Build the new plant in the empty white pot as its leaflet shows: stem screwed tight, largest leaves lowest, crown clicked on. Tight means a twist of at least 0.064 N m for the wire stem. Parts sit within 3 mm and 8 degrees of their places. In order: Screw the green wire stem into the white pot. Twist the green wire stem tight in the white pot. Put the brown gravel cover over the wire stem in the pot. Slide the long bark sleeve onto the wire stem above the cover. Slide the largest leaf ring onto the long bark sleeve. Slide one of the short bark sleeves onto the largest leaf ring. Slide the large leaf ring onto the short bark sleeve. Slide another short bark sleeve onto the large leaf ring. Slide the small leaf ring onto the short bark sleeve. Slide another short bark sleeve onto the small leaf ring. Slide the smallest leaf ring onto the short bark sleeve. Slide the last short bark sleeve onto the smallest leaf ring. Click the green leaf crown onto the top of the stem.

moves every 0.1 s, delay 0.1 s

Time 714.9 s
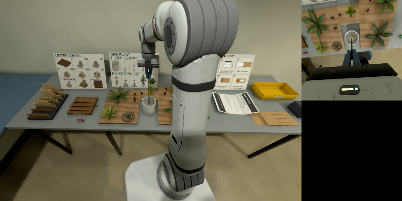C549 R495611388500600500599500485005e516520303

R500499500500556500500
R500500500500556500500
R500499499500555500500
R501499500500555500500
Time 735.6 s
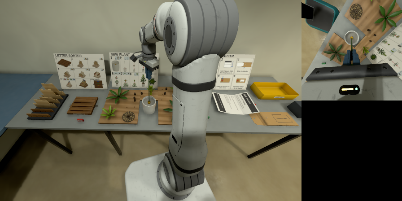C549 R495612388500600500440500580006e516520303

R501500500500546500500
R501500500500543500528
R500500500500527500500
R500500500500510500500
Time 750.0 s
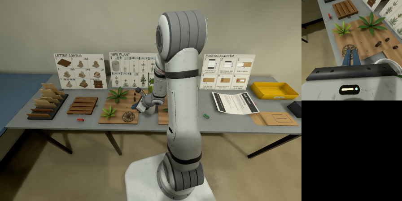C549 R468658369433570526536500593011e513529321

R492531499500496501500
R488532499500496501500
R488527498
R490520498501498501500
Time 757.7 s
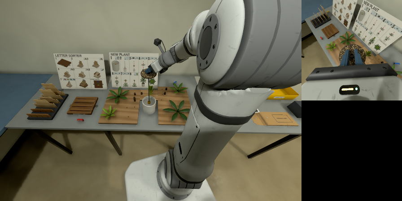C549 R493601390441568543560500580016e524516282

R500540500
R500543500
R500544500
R500543500
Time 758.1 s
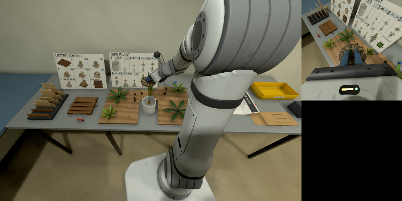C549 R493617390441568544560500580016e525517292

R500543500
R500543500
R500544500
R500543500
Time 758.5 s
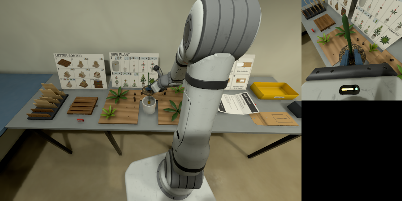C549 R493635390441568544560500580016e525521307

R500542500
R500540500
R500532500
R500524500
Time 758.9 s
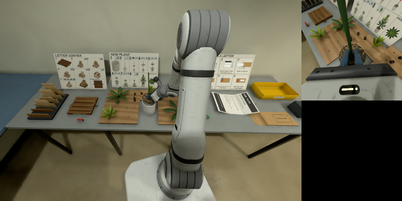C549 R493654389441568544560500580016e525529323

R500515500
R500509500500500500510
R500503500500500500509
hold
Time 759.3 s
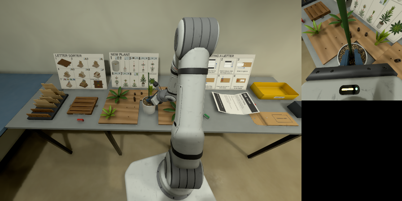C549 R493661389441568544560500580016e526534330

hold
hold
hold
hold
R504495496
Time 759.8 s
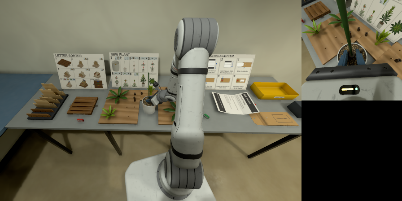C549 R493661389441568544560500580025e526534330

R508490493
R510488492500501500500
R510488493
R509486492498504498500
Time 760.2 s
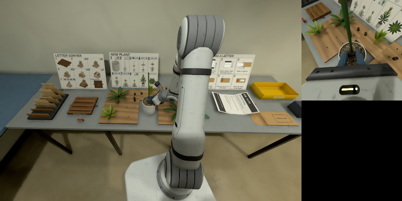C549 R495658387441568544560500580025e527531326

R509481488496507497500
R502476483494509495500
R495473481492511494500
R488476483492511493500
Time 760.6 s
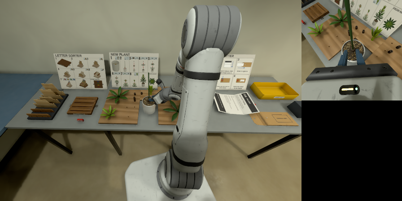C549 R498650382448573545567501574025e526524313

R483481487493511493500
R480488492494511494500
R478493496496511494500
R478498501497512494500
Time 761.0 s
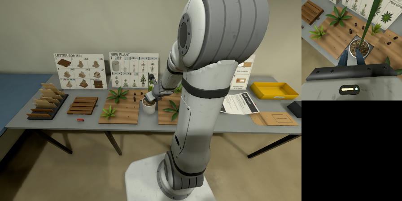C549 R492642377464582545578501562025e520518296

R478502505498513495500
R482504508500512497500
R487506506500509498500
R490507505500508498500
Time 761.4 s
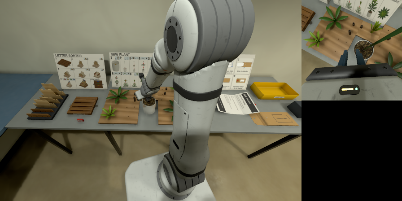C549 R483642378478585548588496547025e515518296

R488510509501510498500
R485514514503513498500
R483519519505516499500
R483523522507517500500
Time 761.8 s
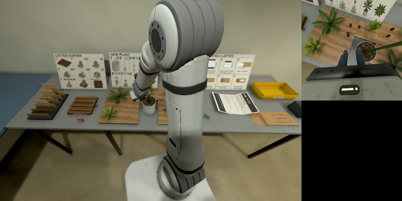C549 R478647382489585552594492533025e508521303

R483527523508517501500
R484530525509516502500
R485532525510515504500
R486533525510514505500
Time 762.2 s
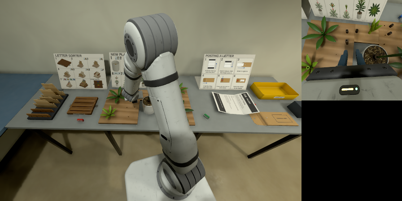C549 R471658392502579562599491509025e495531316

R488529521509512505500
R491523516507508505500
R495515510505505504500
R498509506503503502500
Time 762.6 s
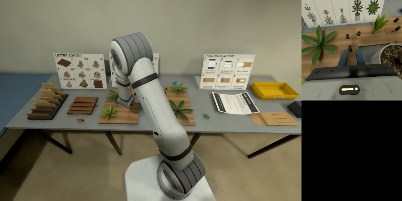C549 R466671401508570570600498491025e483544328

R499504503502501501500
hold
R500500500
hold
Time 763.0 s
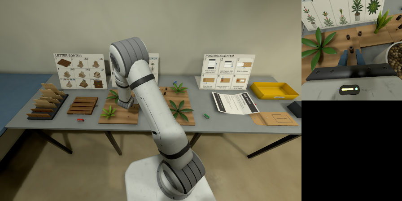C549 R465673403508568573599500489025e481547330

hold
hold
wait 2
R501503503500501500500
R501507507
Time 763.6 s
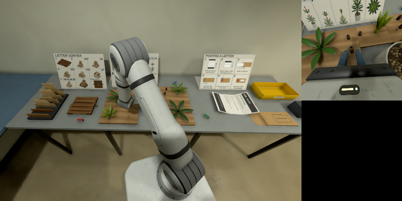C549 R465673403508568573599500489025e481547330

R501510511
R501511512
R501510511
R501509509
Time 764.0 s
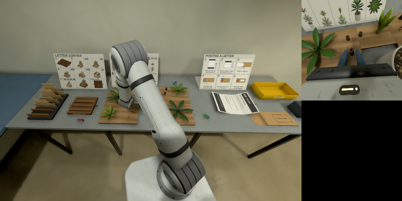C549 R466677407509568572599500488025e480550334

R500506507
R501504504
hold
R500500501
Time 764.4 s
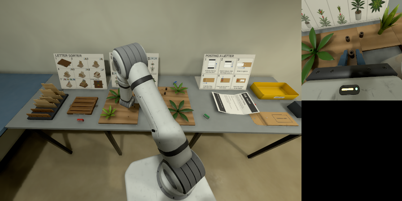C549 R466680410509568572599500488025e480553337

hold
R500500500500500500475
hold
hold
hold
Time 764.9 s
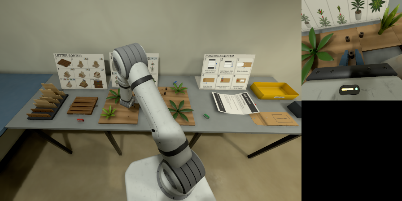C549 R466680410509568572599500488016e480554337

hold
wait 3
R500493500
R500487499
R502483497500501500500
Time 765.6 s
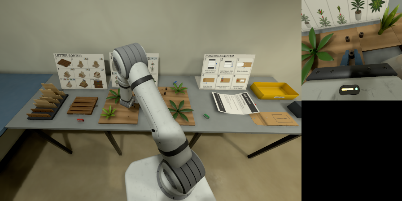C549 R466680410509568572599500488015e480553336

R504482494500502500500
R508474489500504500500
R511465483500506500500
R513457479500507500500
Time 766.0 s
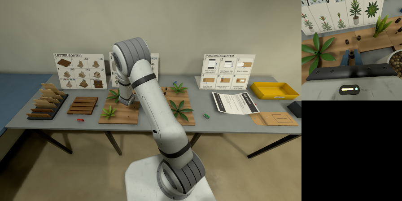C549 R468671408511568572599500485015e483546331

R513453478500506500500
R512451478500506500500
R512451478500506499500
R512451479500505499500
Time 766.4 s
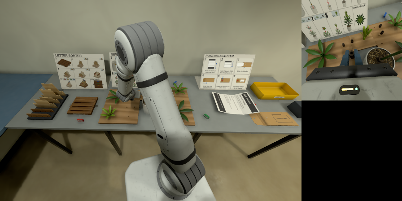C549 R473651399517568571597501476015e491532316

R513450479500505500500
R513449480500505500500
R513450480499505500500
R514450482499505500500
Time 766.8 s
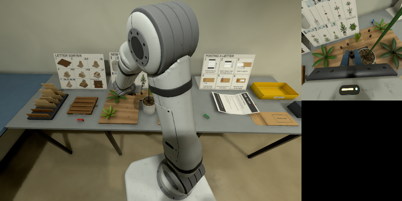C549 R478630390522568570595500469015e503521299

R515450483500505500500
R516449484500505499500
R516451486500505499500
R516458491500505500500
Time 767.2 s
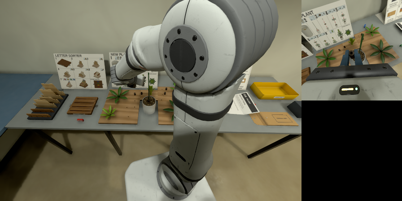C549 R484609383527568568593500463015e516516282

R515466496500505500500
R511477499500505500500
R507487501
R504495502500502499500
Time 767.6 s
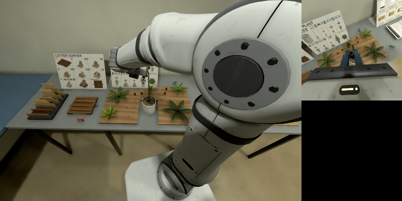C549 R490594380532568566590500456015e522515273

R502498501
R500499501
hold
hold
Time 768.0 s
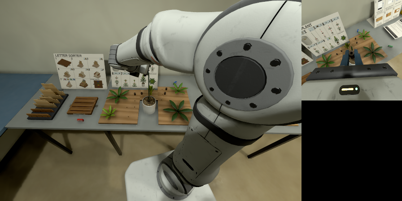C549 R491593380533568565589500455015e523515273

hold
hold
R503500506
R507500513
R510500520500500501500
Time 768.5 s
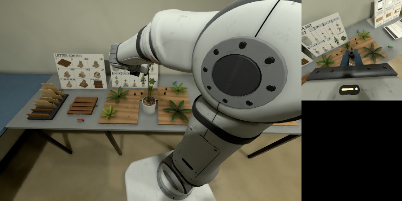C549 R492593382533568565589499455015e522515274

R511500522
R508503517
R505506511
R502508505
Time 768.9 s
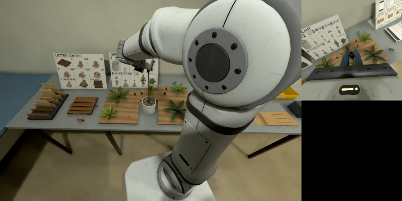C549 R496594390533568565589500455015e520515277

R500510501
R500515499
R500521500
R500530500
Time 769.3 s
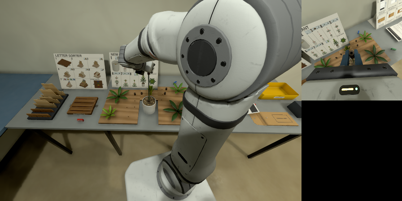C549 R496599391533568565589500455015e519515280

R500539500
R499543500
R499544500
R500545499
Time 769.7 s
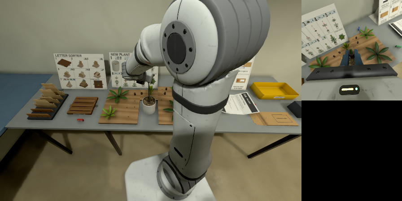C549 R496616391533568565589500455015e514517287

R500545499
R500544500
R499544500
R500544499
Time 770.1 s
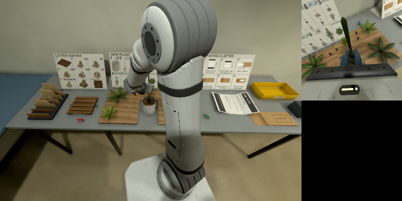C549 R496635390533568565589500455015e507521300

R500541499
R500533500
R500525500
R500516499
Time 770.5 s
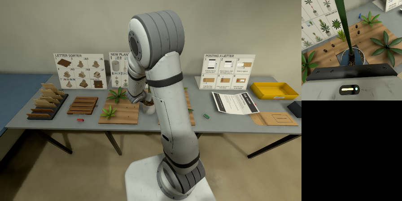C549 R496651390533568565589500455015e499527312

R500509499500500500510
R500504500
hold
hold
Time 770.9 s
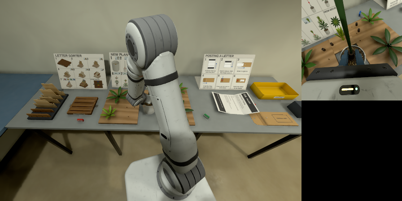C549 R496655390533568566589500455025e497530316

hold
hold
hold
R498494495
R495489489
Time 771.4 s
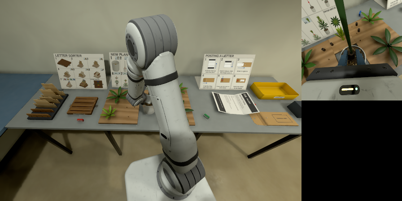C549 R496655390533568565589500455025e497530316

R495484481500502500500
R498482477500505500500
R509488475499510500500
R521496476499515500500
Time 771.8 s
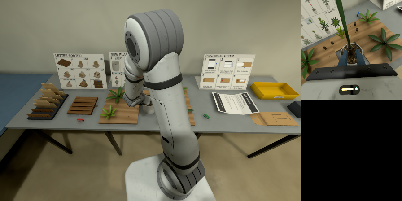C549 R494648383535568564588500452025e498526308

R530506481499518500500
R535511487500520500500
R537515492500520500500
R538517496500519500500
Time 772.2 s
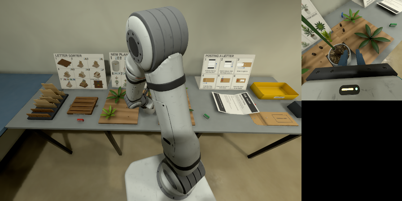C549 R505649375549569554574500432025e499525308

R538519500500519500500
R538520503500519500500
R538522505499519500500
R538524506500519500500
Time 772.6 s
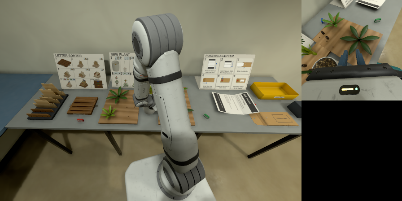C549 R522657374562569538552501414025e500530319

R537526508500519499500
R535527509500518499500
R530524509500515499500
R523520507500511500500
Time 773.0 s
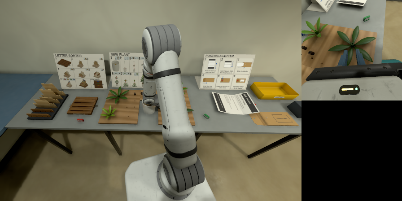C549 R537669377570569519526500404025e505540335

R514513504500507500500
R507507502501504500500
R503503501
R501501501500500500500
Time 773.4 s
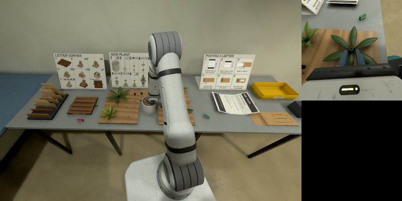C549 R544675379572568511514500401025e508546342

hold
hold
hold
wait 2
R506504500
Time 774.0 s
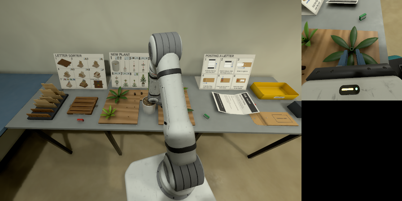C549 R545675380572568511514500401025e508547343

R511509501
R514513502
R514513502
R511510502
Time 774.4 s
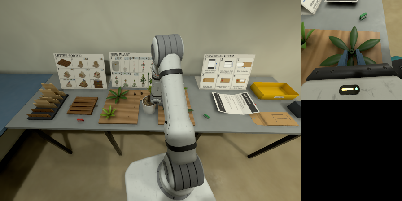C549 R549679380572568510514500401025e510549345

R507507501
R503503500
hold
hold
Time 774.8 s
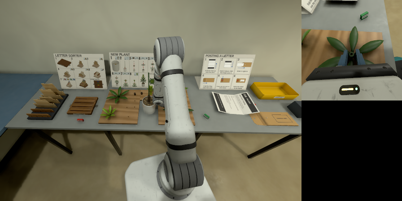C549 R552682380572568511514500401025e512552348

R500500500500500500475
hold
hold
hold
hold
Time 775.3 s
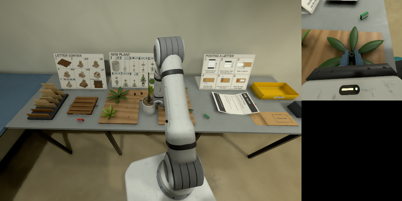C549 R552682380572568511514500401016e512552348

hold
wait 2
R500492500
R500484500
R499474500500498499500
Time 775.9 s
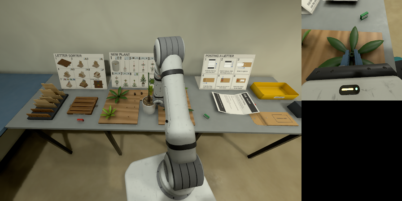C549 R552681380572568511514500401015e512551347

R498467499500495499500
R494457500500489498500
R490450500501485498500
R486447498501483498500
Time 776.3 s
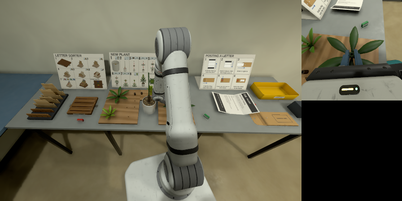C549 R551670380572568514520500402015e513540337

R484448495501483498500
R481450491501484498500
R479451489501485498500
R478452487500486499500
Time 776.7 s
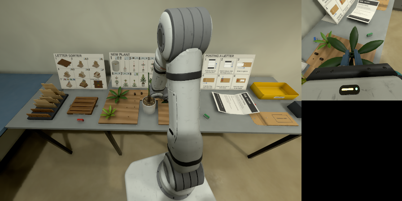C549 R544645379567565535546501411015e514525314

R477453486500486499500
R474454485500487499500
R472455485501487499500
R470456486500487500500
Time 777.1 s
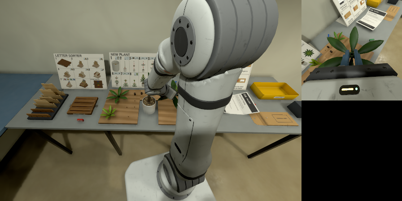C549 R533625373560564549563500422015e518516287

R469457487500486500500
R465459488500486500500
R461462491500485501500
R456467497499484501500
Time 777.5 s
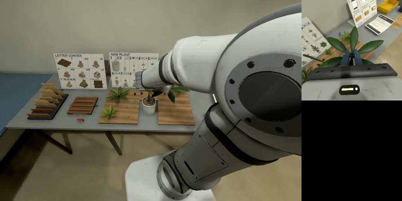C549 R520606367549563560577500437015e528515265

R454473503498484501500
R458484511497486502500
R467493517497489502500
R479498516497492501500
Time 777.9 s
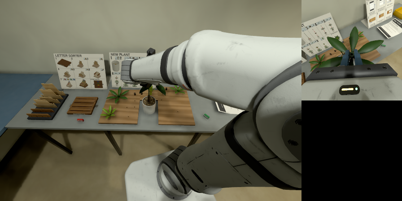C549 R502595368534565568589500455015e532516261

R489500511498495501500
R495500505
hold
hold
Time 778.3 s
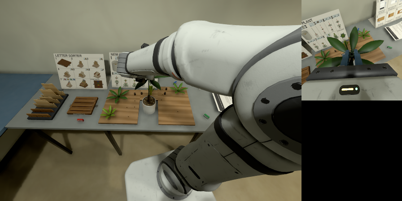C549 R496595373528568568593500463015e529515264

hold
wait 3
R500500507
R500500515
R500500523
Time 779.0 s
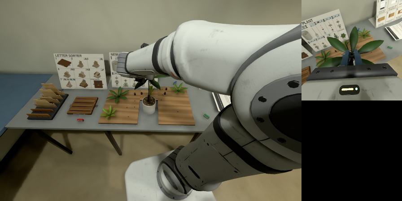C549 R495594374527568568593500463015e529515265

R501500526
R500499528
R500500527
R500503521
